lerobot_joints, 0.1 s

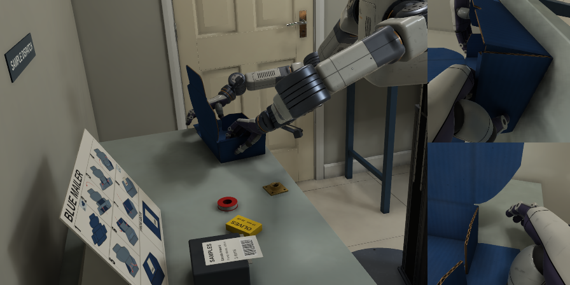R joints 22 38 -20 73 95 -42 -25, 623 -267 826, 12 62 -78, 95 17 28, 96, tips 15 -31 112, 22 124 112, 4 125 113, -12 125 110, -29 121 89. L joints 74 27 -116 107 -5 -44 46, 524 -11 836, 65 7 -76, -23 97 -11, 4, tips 15 -40 122, 21 -58 124, 4 -59 125, -12 -59 122, -27 -61 109. Torso joints 724. Base. Camera 514 1348 1440, 6 -92 -39, -100 -2 -9
{"right_j1.pos": 21.9, "right_j2.pos": 38.0, "right_j3.pos": -20.4, "right_j4.pos": 72.6, "right_j5.pos": 95.2, "right_j6.pos": -42.1, "right_j7.pos": -24.6, "right_grip.pos": 100, "right_thumb_x.pos": 14.8, "right_thumb_y.pos": -31.0, "right_thumb_z.pos": 111.6, "right_index_x.pos": 21.5, "right_index_y.pos": 124.0, "right_index_z.pos": 111.9, "right_middle_x.pos": 3.6, "right_middle_y.pos": 125.0, "right_middle_z.pos": 113.4, "right_ring_x.pos": -12.3, "right_ring_y.pos": 125.5, "right_ring_z.pos": 109.6, "right_little_x.pos": -29.2, "right_little_y.pos": 120.6, "right_little_z.pos": 88.7, "left_j1.pos": 74.3, "left_j2.pos": 26.7, "left_j3.pos": -116.5, "left_j4.pos": 107.1, "left_j5.pos": -4.6, "left_j6.pos": -44.4, "left_j7.pos": 45.5, "left_grip.pos": 4, "left_thumb_x.pos": 15.1, "left_thumb_y.pos": -40.0, "left_thumb_z.pos": 122.0, "left_index_x.pos": 20.6, "left_index_y.pos": -58.4, "left_index_z.pos": 124.2, "left_middle_x.pos": 3.8, "left_middle_y.pos": -58.7, "left_middle_z.pos": 124.7, "left_ring_x.pos": -12.4, "left_ring_y.pos": -59.3, "left_ring_z.pos": 121.6, "left_little_x.pos": -27.5, "left_little_y.pos": -61.3, "left_little_z.pos": 108.8, "t1.pos": 723.6, "forward.pos": 0.0, "left.pos": 0.0, "turn_left.pos": 0.0}

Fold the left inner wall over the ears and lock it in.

{"right_j1.pos": 21.6, "right_j2.pos": 37.0, "right_j3.pos": -19.6, "right_j4.pos": 71.3, "right_j5.pos": 96.5, "right_j6.pos": -42.2, "right_j7.pos": -27.5, "right_grip.pos": 100, "right_thumb_x.pos": 8.2, "right_thumb_y.pos": -27.5, "right_thumb_z.pos": 113.2, "right_index_x.pos": 21.5, "right_index_y.pos": 124.0, "right_index_z.pos": 111.8, "right_middle_x.pos": 4.4, "right_middle_y.pos": 124.6, "right_middle_z.pos": 113.5, "right_ring_x.pos": -12.3, "right_ring_y.pos": 125.3, "right_ring_z.pos": 109.6, "right_little_x.pos": -29.0, "right_little_y.pos": 120.8, "right_little_z.pos": 88.6, "left_j1.pos": 72.9, "left_j2.pos": 26.2, "left_j3.pos": -116.3, "left_j4.pos": 105.8, "left_j5.pos": -6.5, "left_j6.pos": -44.7, "left_j7.pos": 45.7, "left_grip.pos": 0, "left_thumb_x.pos": 17.1, "left_thumb_y.pos": -57.9, "left_thumb_z.pos": 114.5, "left_index_x.pos": 20.6, "left_index_y.pos": -50.9, "left_index_z.pos": 120.7, "left_middle_x.pos": 4.8, "left_middle_y.pos": -50.2, "left_middle_z.pos": 120.7, "left_ring_x.pos": -11.7, "left_ring_y.pos": -53.4, "left_ring_z.pos": 119.4, "left_little_x.pos": -27.7, "left_little_y.pos": -60.5, "left_little_z.pos": 109.3, "t1.pos": 723.0, "forward.pos": 0.0, "left.pos": 0.0, "turn_left.pos": 0.0}
